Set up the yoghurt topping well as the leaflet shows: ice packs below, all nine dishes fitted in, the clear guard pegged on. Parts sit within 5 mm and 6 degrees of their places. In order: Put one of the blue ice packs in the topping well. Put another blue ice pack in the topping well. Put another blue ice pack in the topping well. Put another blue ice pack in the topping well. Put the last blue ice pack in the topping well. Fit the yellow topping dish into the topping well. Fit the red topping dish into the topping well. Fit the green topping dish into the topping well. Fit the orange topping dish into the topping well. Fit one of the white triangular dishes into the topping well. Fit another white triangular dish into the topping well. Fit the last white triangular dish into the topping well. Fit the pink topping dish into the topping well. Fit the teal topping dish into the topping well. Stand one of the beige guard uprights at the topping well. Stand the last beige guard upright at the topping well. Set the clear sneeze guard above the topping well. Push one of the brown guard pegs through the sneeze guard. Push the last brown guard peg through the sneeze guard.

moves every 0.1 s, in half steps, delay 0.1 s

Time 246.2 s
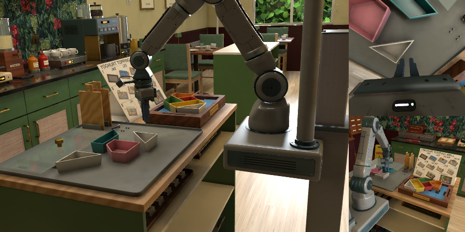C516 R464597582501600499473501596013e529484574

R422506424496532500500
R422506424496532502500
R423506425496534502503
R421506426495534503500
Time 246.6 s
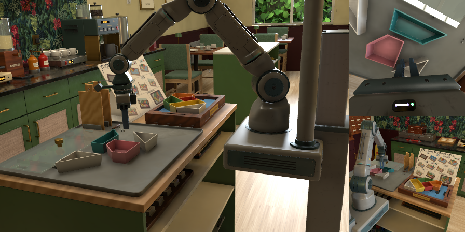C516 R447598565501600496497504600013e518492567

R421506426495532503500
R422506424496532502500
R423506425496532502500
R428506432495530503500
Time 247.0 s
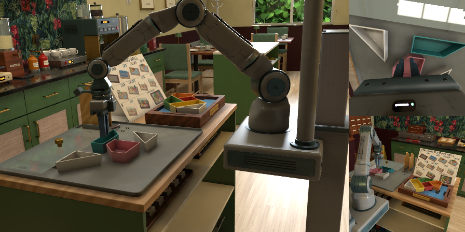C516 R430599549499600493522507597016e508504558

R438508442495526503500
R460516462497516504500
R480520483499508503500
R494514497
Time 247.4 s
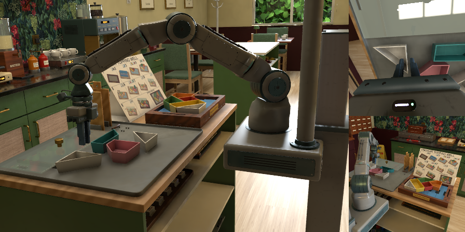C516 R419602538496599491537510592016e502513554

hold
hold
R500498500
R500502500
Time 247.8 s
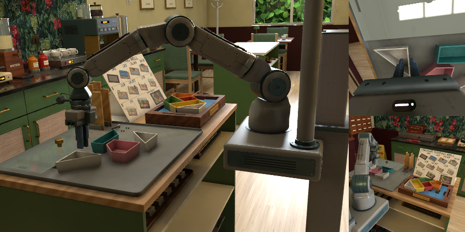C516 R418603538495599491538510592016e502513554

R501518502
R501534502
R501538502
R501532502
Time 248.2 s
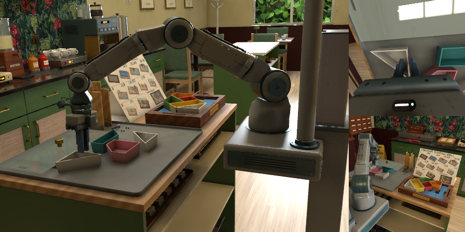C516 R418608538495599491538510592016e501515553

R500518500
hold
R502502499
R502500499500500500484
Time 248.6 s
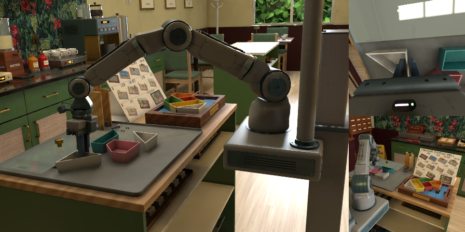C516 R418611538495599491538510592016e500516553

R500500500
hold
hold
R501496502
R501476502
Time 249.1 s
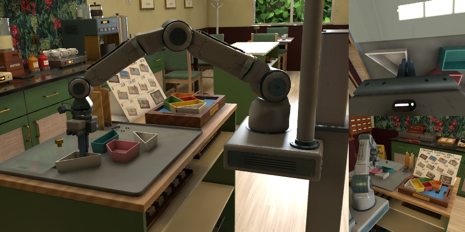C516 R418611538495599491538510592003e500516553

R502452504
R506430515500494500500
R515422533500488500500
R531444563498478501500
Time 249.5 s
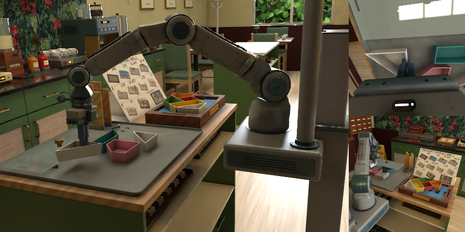C516 R420598541496599491534510594003e504509556

R542474589499468498500
R546490600499464498500
R547492599499462498500
R549490598500462500500
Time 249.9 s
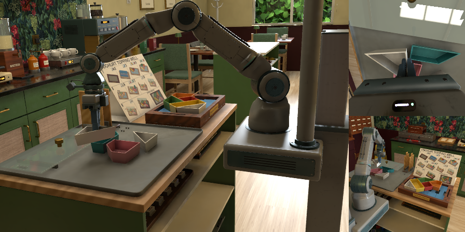C516 R430594562499599489508511599003e510500569

R547492599500464500500
R546494600499464498500
R547492599499464498500e524482546
R547492599500464500500
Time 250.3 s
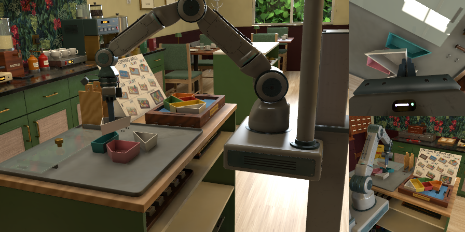C516 R440593584502599489481511598003e516495580

R547492599500464500500
R547492602502464499500
R546492600500462500500
R547492599500462500500
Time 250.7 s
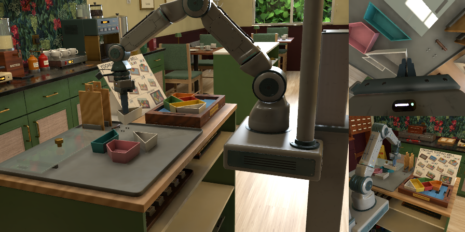C516 R450591605504599491455510589003e522492590

R547492599500464500500
R546494600500464500500
R546494600500464500500
R547492602502464499500
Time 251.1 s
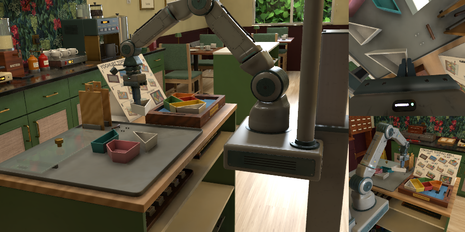C516 R461590627507599492432510573003e528491601

R547492599502464499500
R546494600500464500500
R545494598500464500500
R542494593500466500500
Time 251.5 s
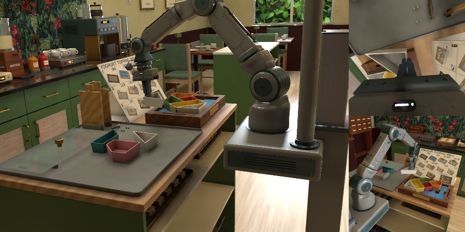C516 R471588649509599495415510552003e533493610

R537498580500470500500
R524508551500480500500
R511516526502490499500
R505514509
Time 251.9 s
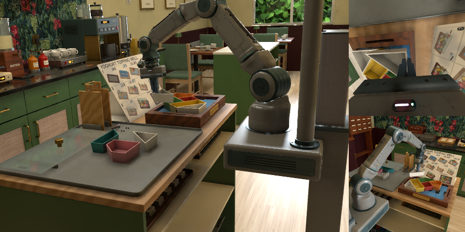C516 R476590661510599497408510538003e535495616

hold
hold
R499498498
hold
hold
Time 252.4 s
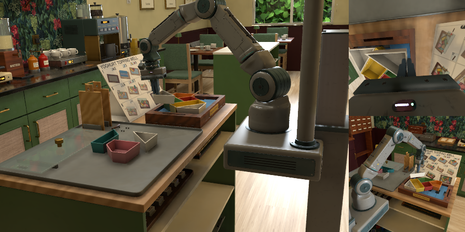C516 R477590662510599497408510538003e535495616

R500510500501500502500
R500524500504500503500
R500536500
R500538500
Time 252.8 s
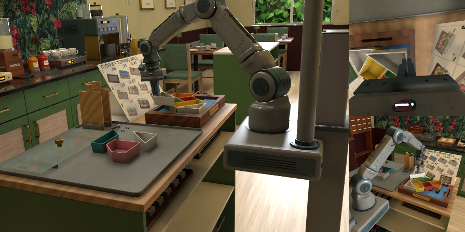C516 R476594662509600499408509538003e534496617

R500534500
R500530500
R500524500
R500518500
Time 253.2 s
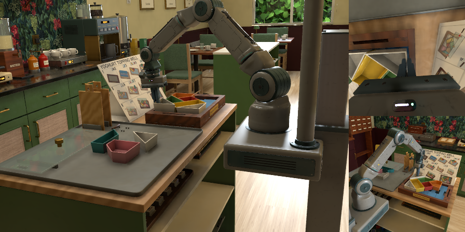C516 R476601662509600499408509538003e532499619

R502510499
hold
hold
hold
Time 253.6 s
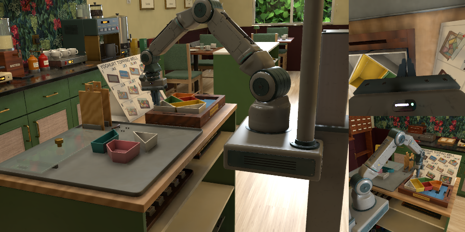C516 R476603662509600499408508538003e532499619

R500502500500500500510
hold
hold
hold
R500488500
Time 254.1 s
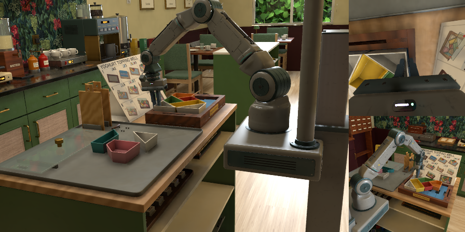C516 R476603662508600499408508538013e532499619

R500466500
R500452482501500502500
R500452448
R499468417502500504500
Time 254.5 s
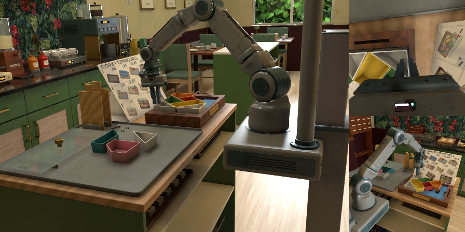C516 R476596659508600499408508538013e535494614

R499490399501500506500
R500504392501500506500
R499510390501500506500
R499510390501500506500
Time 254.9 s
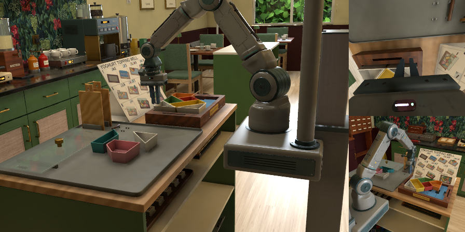C516 R476594637503600500408503538013e538485603

R500508392503500505500
R500506392503500505500
R501508389501500506500
R502510391500500504500
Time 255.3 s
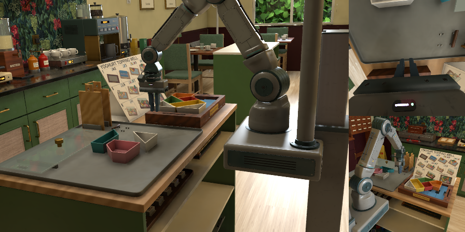C516 R476597613499600502408498538013e540480592

R500508392500500504500
R498508393501500506500
R500508392501500506500
R500510396503500505500
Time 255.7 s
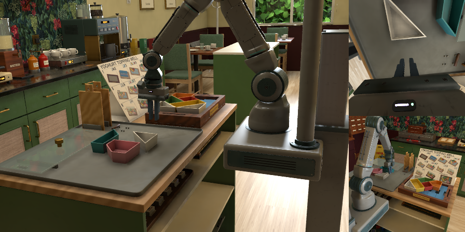C516 R475599589494600503408493538013e540478582

R498510406503500505500
R500512430
R502518461499500503500
R501518484
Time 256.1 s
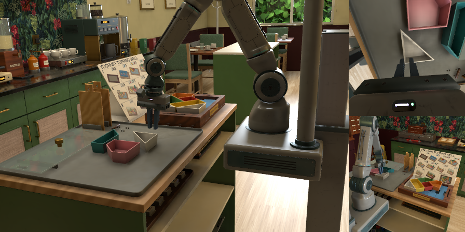C516 R475601571491599505408490538013e538478575

R500510496
hold
hold
R500500500
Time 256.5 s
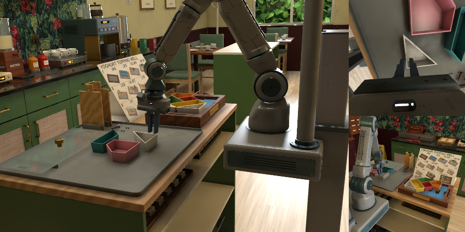C516 R475603570491599505408490538013e537479575

R500510500
R500528500
R500538500
R500536500
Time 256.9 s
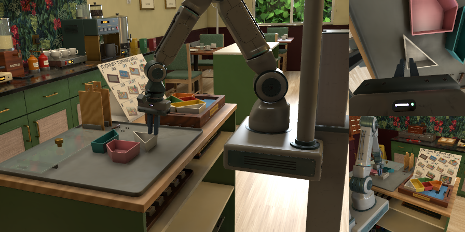C516 R475607570491599504408490538013e534481575

R501526502
R500512500
R500504500
hold
